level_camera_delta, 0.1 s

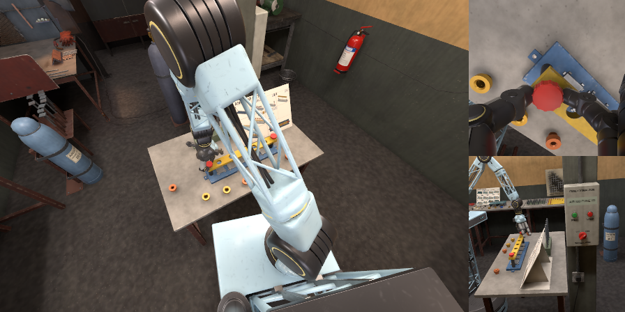R -137 798 510, 0 100 0, 37 0 93, 30, tips 0 -27 175, 30 103 173, 0 26 177, -30 99 175. Camera 928, 0 82 58, 100 0 0

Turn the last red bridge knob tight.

R497501498499555499485t500526489i500505497m500461482r500499501
